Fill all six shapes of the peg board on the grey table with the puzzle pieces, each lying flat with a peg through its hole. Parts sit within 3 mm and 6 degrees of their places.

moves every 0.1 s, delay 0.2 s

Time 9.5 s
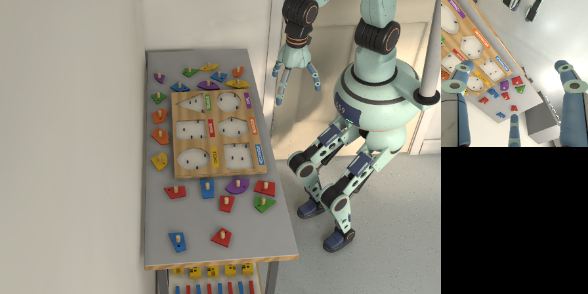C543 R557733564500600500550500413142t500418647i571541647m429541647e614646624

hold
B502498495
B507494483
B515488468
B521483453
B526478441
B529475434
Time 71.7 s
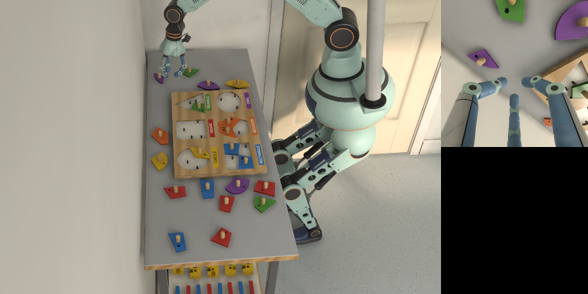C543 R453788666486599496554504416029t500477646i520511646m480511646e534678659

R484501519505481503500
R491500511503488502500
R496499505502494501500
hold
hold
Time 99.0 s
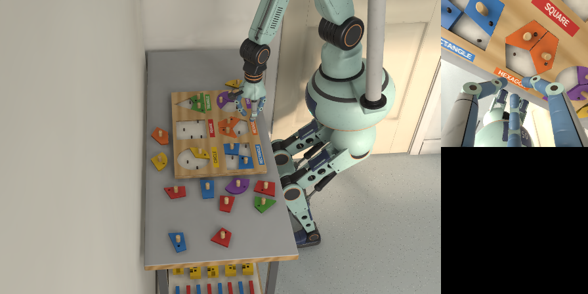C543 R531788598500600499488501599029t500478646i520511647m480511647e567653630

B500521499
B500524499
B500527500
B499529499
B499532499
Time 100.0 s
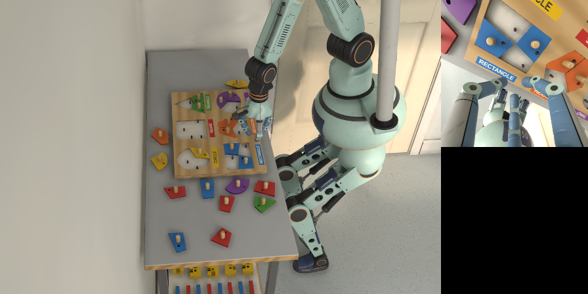C543 R535788568500600499489501599029t500478646i520511647m480511647e571653599

B500538499
B499539499
B499538499
B499537499
B500536499
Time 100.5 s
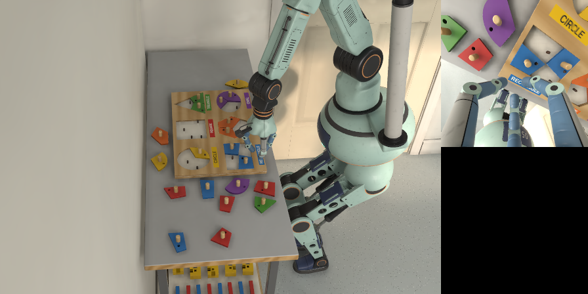C543 R537788547500600499489501599029t500478646i520511647m480511647e573653579

B500534499
B500534499
B499531499
B499528499
B500526499
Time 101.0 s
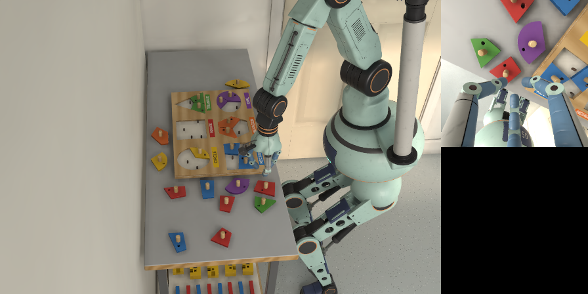C543 R539788530500600500490501599029t500478646i520511647m480511647e575653560

B500524499
B500520500
B500517500
B499513500
B499510499
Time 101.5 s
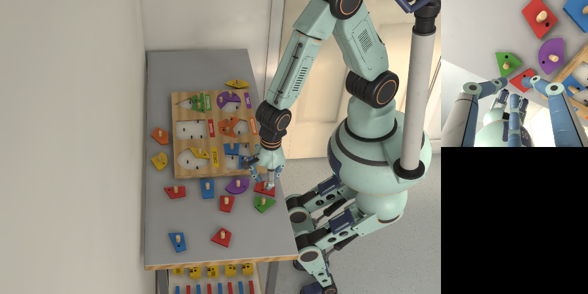C543 R540788516500600500490500599029t500478646i520511647m480511647e576653548

B500506499
hold
hold
hold
hold
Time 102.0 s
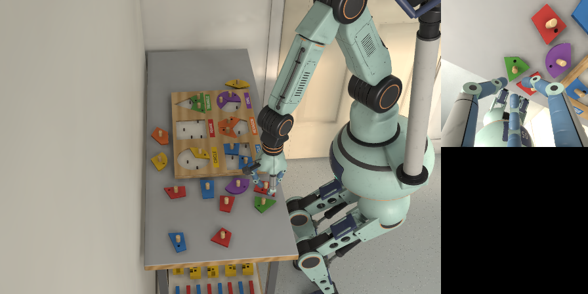C543 R540788514500600500490501600029t500478646i520511647m480511647e576653545

hold
hold
R497508498
R494515495
R494518494
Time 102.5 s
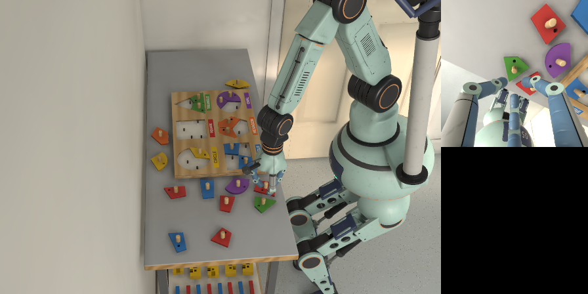C543 R540789514500600499490501600029t500478646i520511647m480511647e575654544

R495518495t500504500i496498500m503498500
R497517498t500503499i496498498m504498498
R498516500t500503500i497498500m503498500
R500512500t500502500i497498499m503498499
R500507500t500503501i498499501m502499501
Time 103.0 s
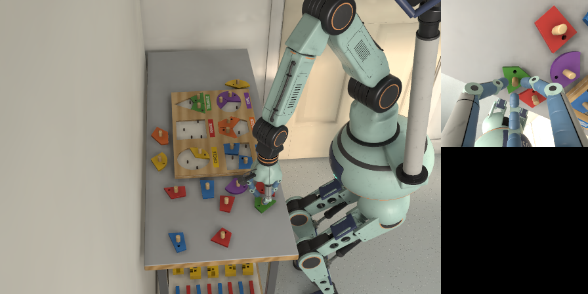C543 R537799512500600500490500600022t500481646i516510646m483510646e568660539

Rt500504501i497498501m503498501
R500501500t500504501i497498501m503498501
Rt500505500i496498500m504498500
Rt500506500i495497500m505497500
Rt500506500i495497500m505497500
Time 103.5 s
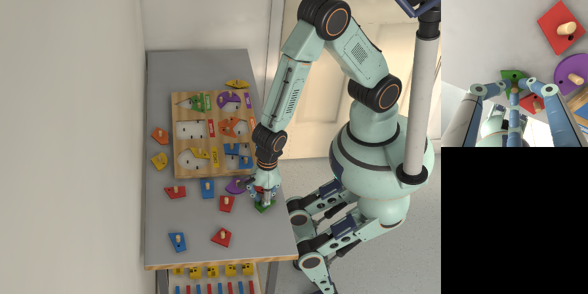C543 R538801512500600499490501600014t500485647i513507647m487508647e567661539

Rt500502498i497499498m503498498
Rt500505496i493496495m507496495
R500500500t500506496i492496495m508496495
R500496500i493496496
R500491500
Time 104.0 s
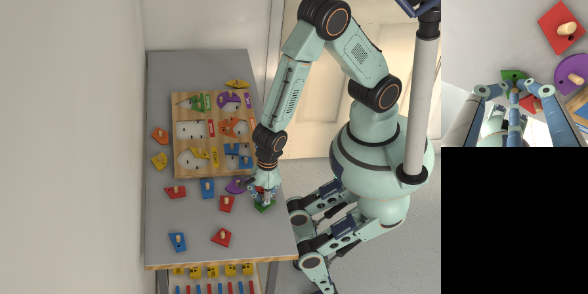C543 R538801512500600499490501600009t500488646i511506647m489506647e567661539

R500484500m507496496
R500479501
R497478506500496500500
R493481512500491500500
R486486523501483500500
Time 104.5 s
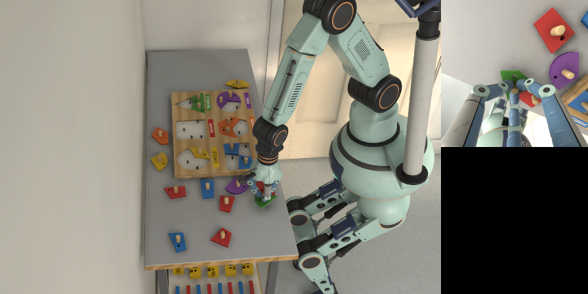C543 R537792513500600499488501599008t500489646i511506646m489506646e572656543

R480491535501475500500
R474495545500468500500
R470499552500463500500
R469500555501461500500
R468500555501460500500
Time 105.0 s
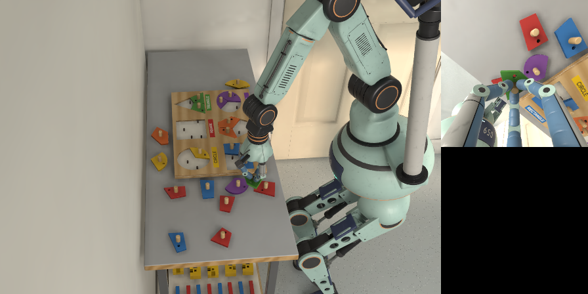C543 R527788530500600499447501585008t500489646i511506646m489506646e572654553

R468500555501460500500
R468501556501459500500
R468501556501459501500
R468500555501460501500
R468500556501460500500
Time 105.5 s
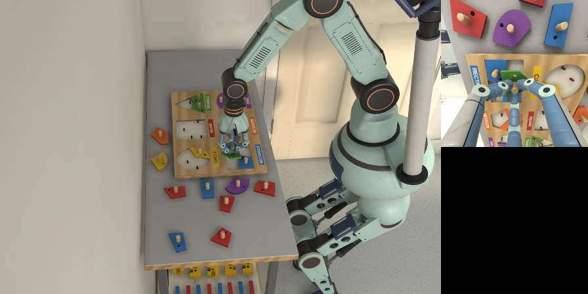C543 R509788563501600499402501519008t500489646i511506646m489506646e564658563

R468501555501460500500
R467501555501459501500
R468500554501460501500
R468500555501460501500
R468501556501460501500
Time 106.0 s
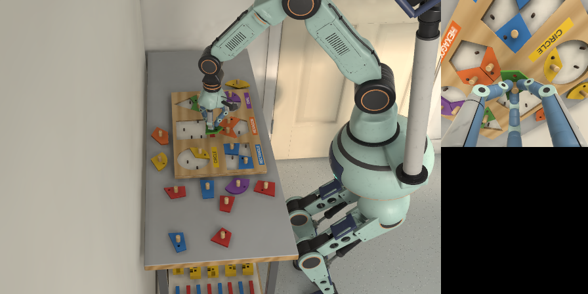C543 R493788594501600499415500447008t500489646i511506646m489506646e555667576

R468501556501459500500
R469501554501460500500
R472502547501466501500t500503498i492498496m508498496
R476504541501471501500
R483509528501479501500
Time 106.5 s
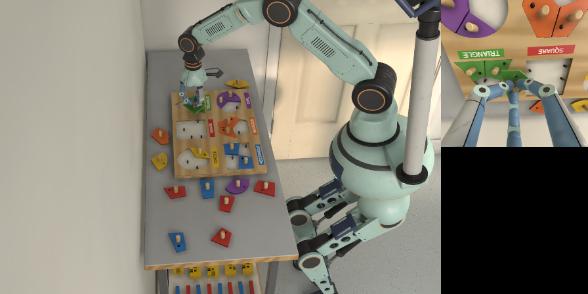C543 R478788621501600499466500406008t500490646i512505647m488505646e545683591

R490513516501487501500
R496512507
R499510502
hold
Rt500503499i491498496m509499496
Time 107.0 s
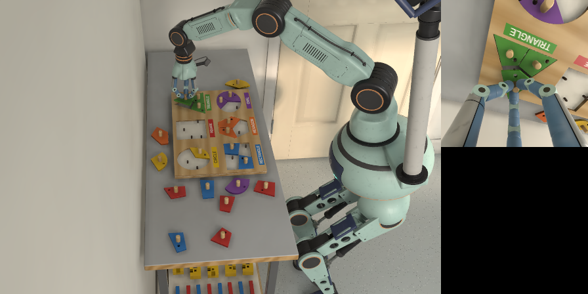C543 R472793632500600500493500400008t500490646i512506646m488506646e541692597

hold
hold
hold
R500500500500499500500t500502499
hold
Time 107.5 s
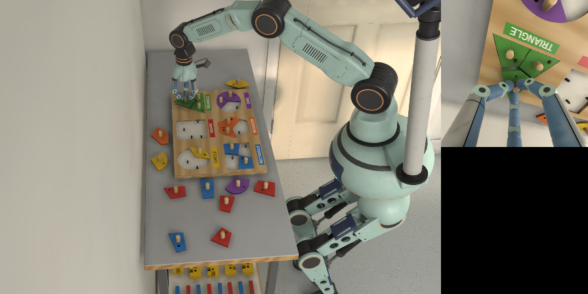C543 R472794632500600500493500400008t500490646i511506646m488506646e541692597

R500500501
hold
hold
hold
R500501500499501499500
R499503501499502499500i490498496
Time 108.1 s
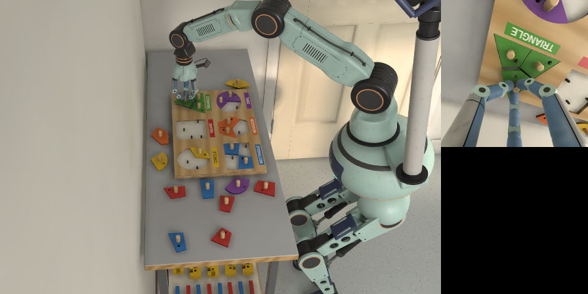C543 R472794633500600500494500400008t500490646i511506646m488506646e541692597

R499504501t500501500
R500505500500501500500
R500504500
R500504500
R500504500
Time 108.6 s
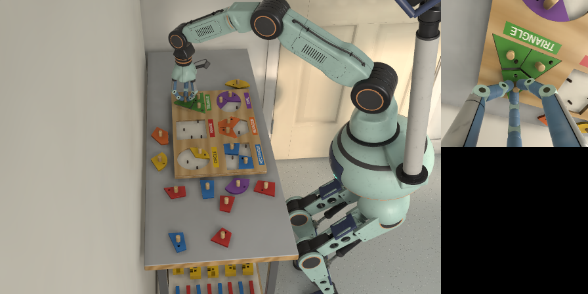C543 R472796633501600499491500400008t500490646i511506647m488506646e541694597

R500504500
R500504500
R500504500
hold
Rm509499496
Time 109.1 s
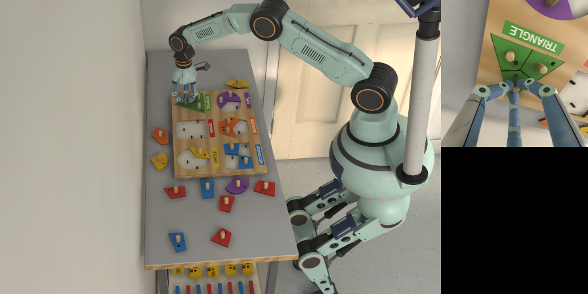C543 R472798633500600500491500400008t500490646i511506647m488506646e540695598

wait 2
Ri495499498m505499499
Rt500499500i499500500m500499500
Rt500498500i502501500m498501500
Rt500496500i504502500m497502500
Rt500495500i504502500m496503500
Rt500495500m498502500
Ri501501500
hold
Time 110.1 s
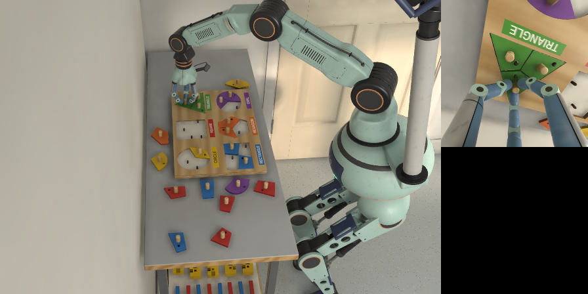C543 R472798633500600500492500400017t500485646i516508647m485508647e540696598

R500498500
R500493500
R500488500t500495500i504503500m496503500
R500483500
R499482497500498500500
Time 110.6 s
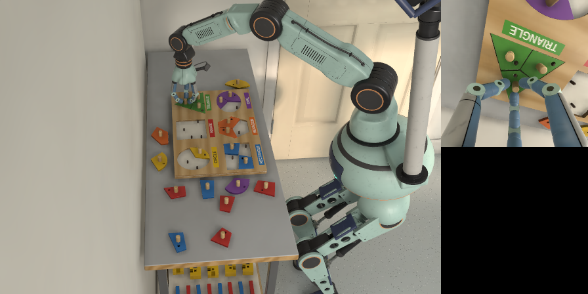C543 R472796633501600499491500400020t500482646i516509647m484509647e541694597

R497485491500496500500
R493491481500492501500
R489497470501486501500
R484500459502480502500
R480500449502476503500
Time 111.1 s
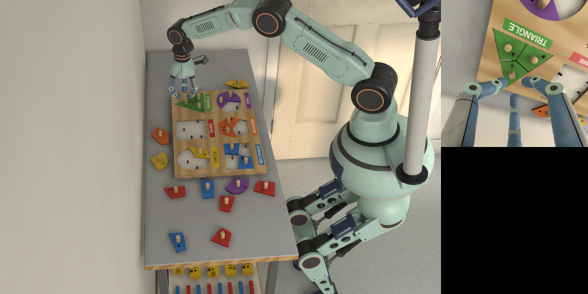C543 R469789627500600500501500400029t500478646i520511647m481512647e541690593

R479500445503474502500
R479500444503473502500
R480500447503475502500
R483500453503479502500
R487500464502484501500
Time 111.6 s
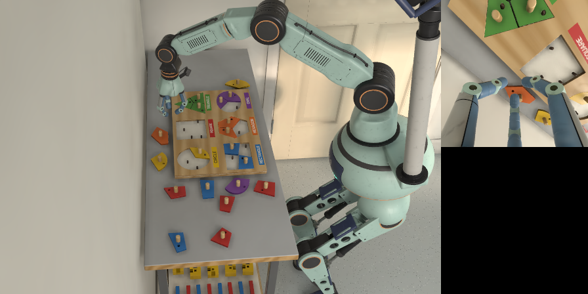C543 R458789599495600504546506411029t500478646i520511647m481512647e538690578

R491500477501489501500
R495500488501494501500
hold
hold
R500500500
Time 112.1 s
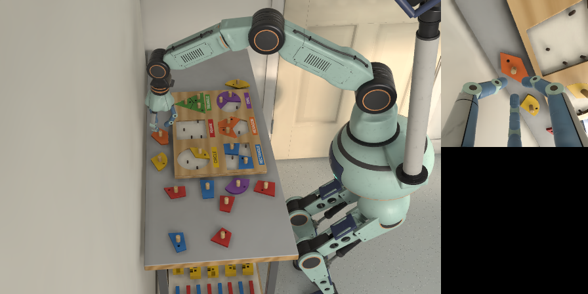C543 R452789585492599506565510424029t500478646i520511647m481512647e536691572

hold
R500504502
R500511506499500500500
R500515509
R501517510
R500517507t500501500i497499499m502499499
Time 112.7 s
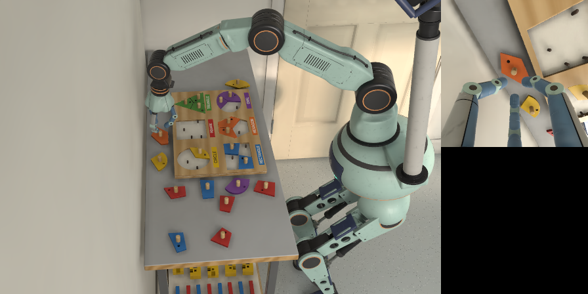C543 R452792587492600505564509424029t500478646i520511647m481512647e535693574

R499517503t500505498i493496497m506496497
R499514501t500501500i498499500m501499500
R499509500t500503499i496498499m504497499
R500505500t500502501i498499501m501499501
R500502500t500503501m502499501
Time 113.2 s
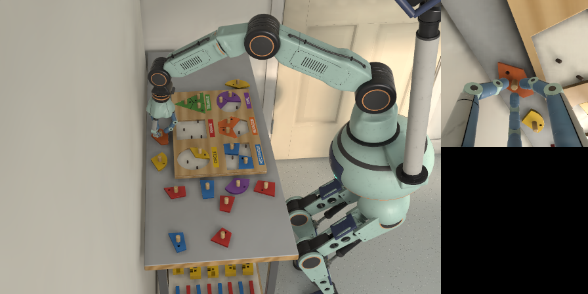C543 R452800589492600505565509424022t500480646i516509646m483510645e533698575

Rt500503501i498499501m502499501
Rt500504501i497498501m503498501
Rt500505500i496498500m504498500
Rt500505500i496497500m504498500
Rt500506500i495497500m505497500
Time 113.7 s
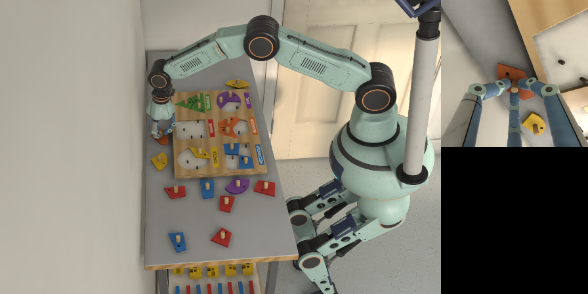C543 R452801589492600505565509424014t500485647i512507647m487507647e533698575

Rt500502499i497498499m502499499
Rt500505497i493496496m506496496
R500501500t500506496i492495494m507496495
R500498500i493496495
R500494500
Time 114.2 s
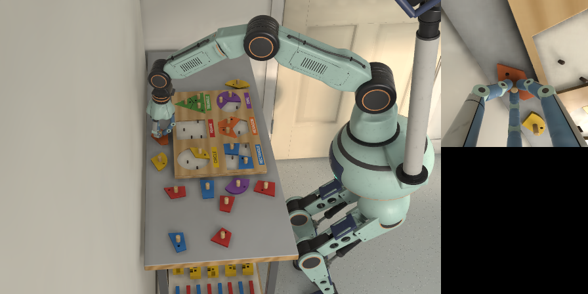C543 R452801589492600505565509424009t500488647i510506647m489506646e533698575

R500487500
R500481500
R502478500500502500500t500504498i494496497m505497497
R504479501500506500500t500503498i495497498m504498498
R509483501500514500500
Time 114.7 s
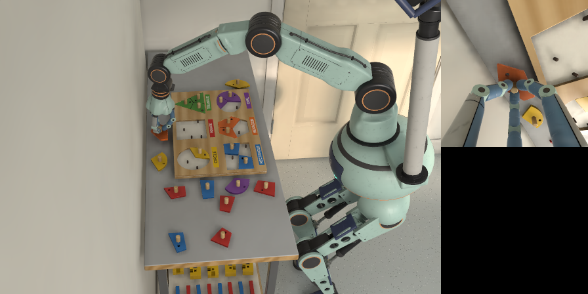C543 R452794589492600505564509423009t500488647i510506646m489506646e535694574

R516488502500524500500
R522492503500533500500
R526497503500540500500t500505498i494496496m505497497
R528500504500544500500i493496496m506497497
R529501504500546500500m506496497
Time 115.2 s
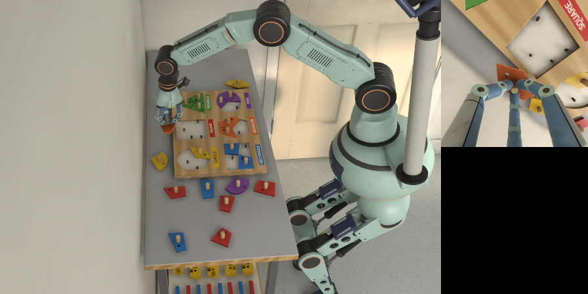C543 R462788591495599509519510402009t500488646i510506647m489506646e541684573

R529500504500546500500
R529499504500546500500
R529500505500546500500
R530500505500546500500
R530500505500546500500
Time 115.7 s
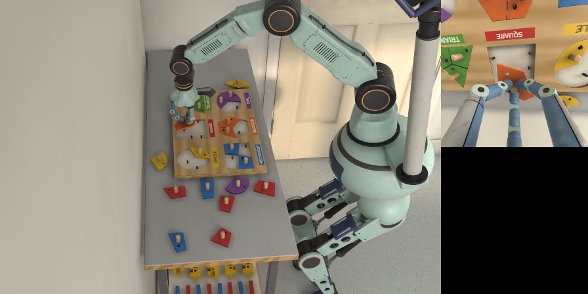C543 R478788592502599510438509422009t500488646i510506646m489506646e546675573

R529500504500545500500
R529500504500546500500
R528500505499545500500
R529500505499545501500
R530500505500546501500
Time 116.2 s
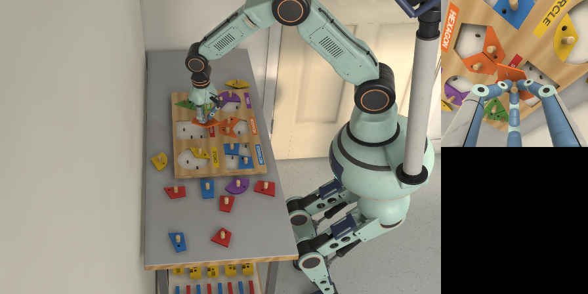C543 R494788594508600505400509496009t500488646i510506646m489506646e553668575

R530500504500545500500
R530500505499546500500
R529500505499546501500
R530500505500545501500
R528501504500542501500
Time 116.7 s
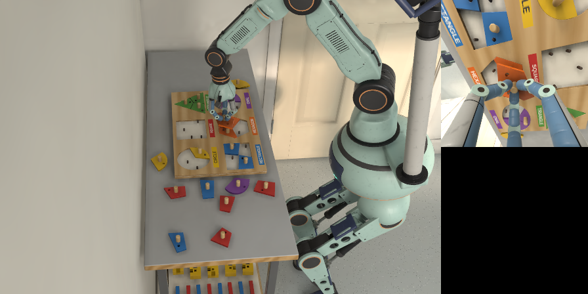C543 R512788596507600496440507580009t500488646i510506646m489506646e561661577

R524502503500536500500
R518506503500528500500
R512511502500518500500
R507512501500510500500
R502511500m507497497
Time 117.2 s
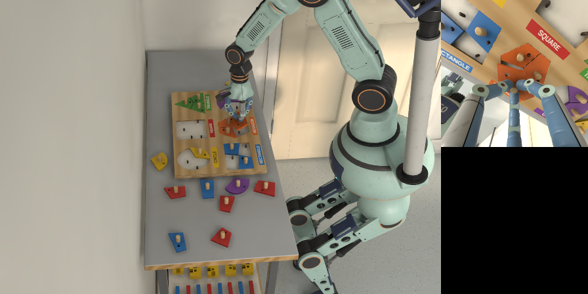C543 R522791598503600494487507599009t500488646i510506646m489506646e566658578

R500507500
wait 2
R500500500
hold
R500501500
R500502500499500500500
R500503500
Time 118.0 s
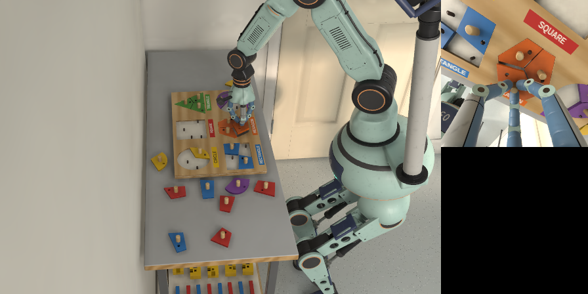C543 R523794598503600494490507599009t500488646i510506646m489506646e564659579

R500505500
R500505500
R500504500
R500504500
R500504500
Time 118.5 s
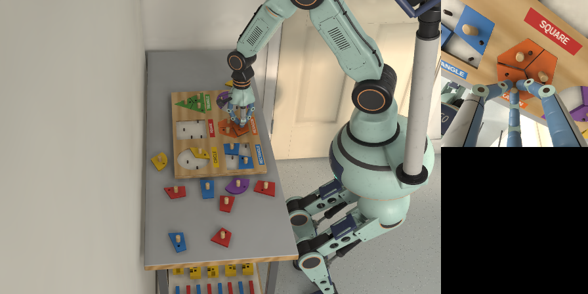C543 R523796598503600493490507599009t500488646i510506646m489506646e563661580

R500504500
R500504500
R500503500
hold
hold
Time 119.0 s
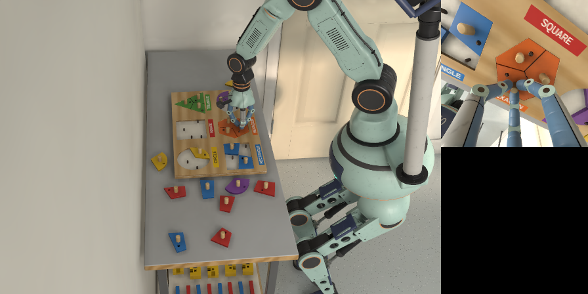C543 R523798598503600493490507599009t500488646i510506646m489506646e561662581

Rt500503499i496497498m504498498
Rt500501499i499499499m502499499
Rt500499500i501501500m499501500
Rt500497500i503502500m497502500
Rt500496500i503502500m496502500
hold
Rt500498500i502501500
Rt500499500i502501500
hold
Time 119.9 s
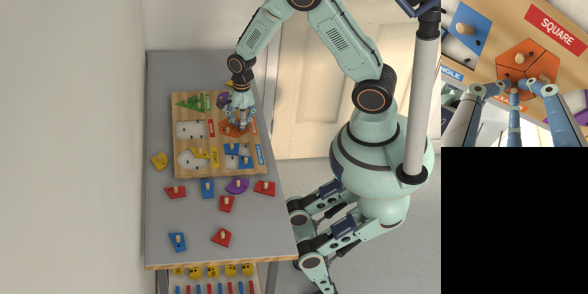C543 R523798598503600493490507599018t500483646i514509646m485509646e561662581

R500496500
R500490500t500495500i505502500m496503500
R501483500
R501480501t500496500
R500483507500501500500
R499487515500503500500
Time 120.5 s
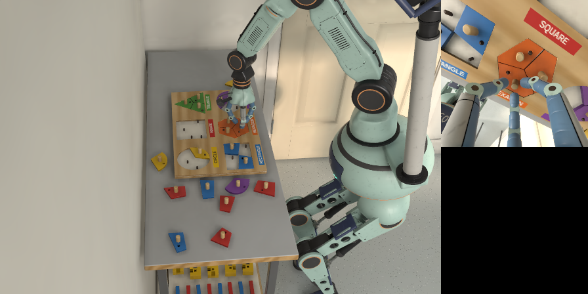C543 R523793598503600493490507599027t500478647i519511646m481511646e566658579

R500494529501507500500
R500498543501510500500
R501500555501512500500
R501500564502514500500
R501500568503515500500
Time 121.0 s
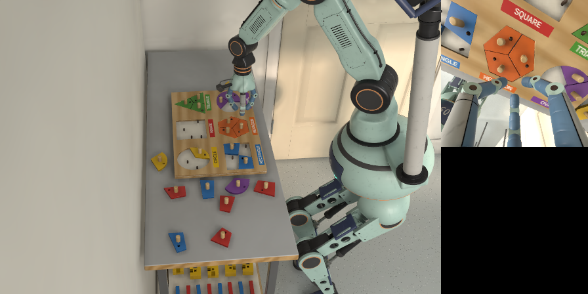C543 R523788613502600493502507600029t500477647i520511647m481511646e567659586

R501501569503515500500
R501501569503516500500
R500500567503515500500
R500500559503513500500
R501501549503511500500
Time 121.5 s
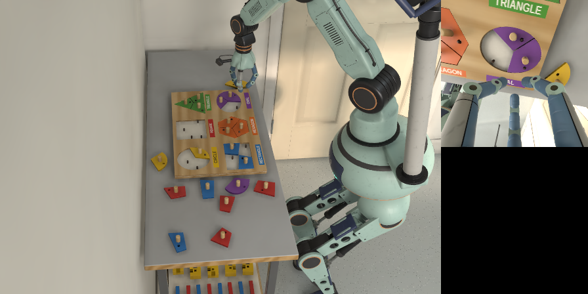C543 R525789650500600496530504595029t500477647i520511647m481512646e565668605

R500500534503508501500
R500500521502505501500
R500500509
hold
hold
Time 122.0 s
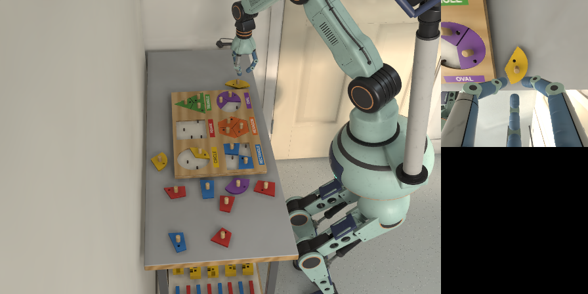C543 R525789670500600499544501590029t500477647i520511647m481512646e566674613

hold
R496507500
R492515499
R491519498500500499500
R492518498t500504500i496498500m503498500
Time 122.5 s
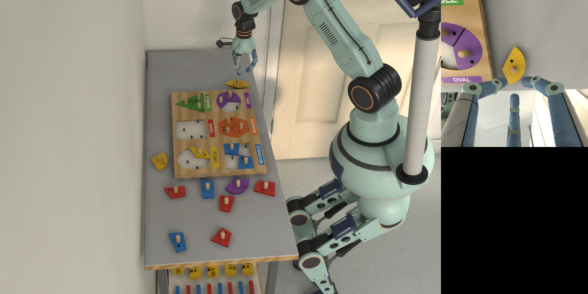C543 R524791670499600500544501590029t500477647i520511647m481512646e564676614

R496517500t500503499i496498499m504497499
R499516500t500503500i497499500m503498500
R500512500t500503499i497498499m503498499
R500508499t500503501i497498501m503498501
Rt500504501i497498501m503498501
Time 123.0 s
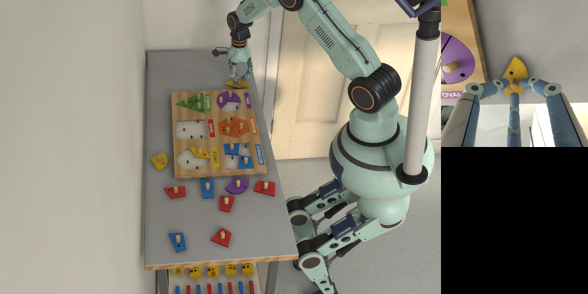C543 R522800669500600500544500590022t500481646i517510646m484509646e561681616

R500501500t500504500i496498500m503498500
Rt500505500i495497500m505497500
Rt500505500i495497500m505497500
Rt500505500i497499500m502499500
Rt500502498i496498497m504498497
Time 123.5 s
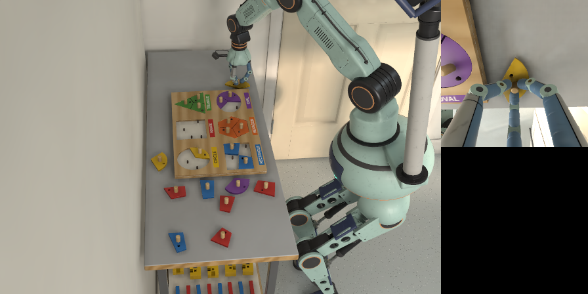C543 R522801669500600500544500590011t500487647i512507647m488507647e561682616

Rt500505497i492496495m508496495
R500500500t500505497i492495495
R500496500i493496496
R500490500
R500484500
R500479499
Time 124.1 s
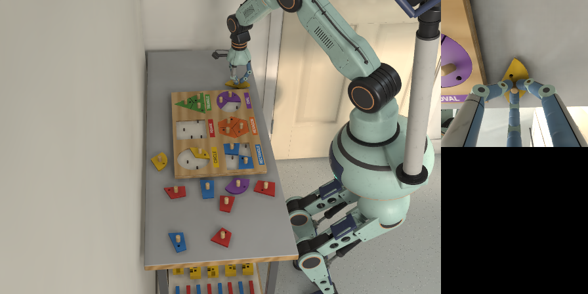C543 R522799669500600500544500590009t500488647i511506647m489506647e561681616

R498478494500498500500
R495480487500495500500
R490486475500490500500
R486491464500485500500
R481495453500480500500
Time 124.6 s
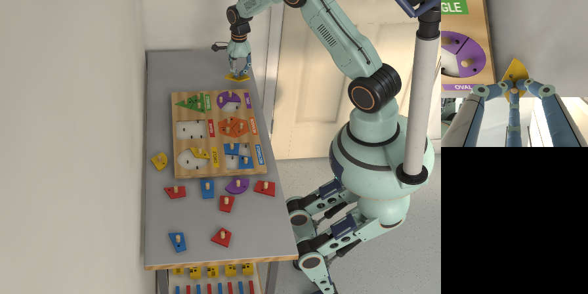C543 R520790665500600500539500592009t500488647i511506647m489506647e563674609

R479498446500477500500
R478500443500477499500
R478500443499477499500
R477500442499476500500
R478500443499476500500
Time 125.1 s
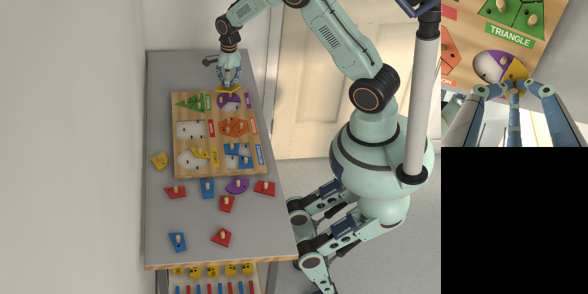C543 R509788638501600501500499600009t500488647i511506646m489506647e559668594

R478499443499476500500
R478500443499477500500
R478500443499477500500
R478500443499476501500
R478500443499476501500
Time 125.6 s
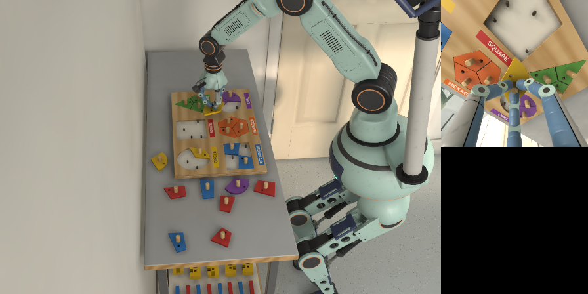C543 R495788607501600501456500590009t500488647i511506646m489506647e555667580

R478500443500476500500
R478500443500477500500
R478500443499477500500
R480501449499479500500
R483504458499483500500
